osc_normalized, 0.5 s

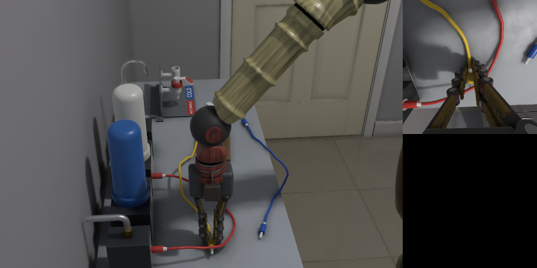R 737 -110 879, 5 9 -99, -92 40 0, 13. Camera 1125 622 1717, -37 -74 -56, -89 45 -1

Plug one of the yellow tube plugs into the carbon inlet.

[0.068, -0.145, 0.021, -0.005, -0.003, -0.576, 1.00]
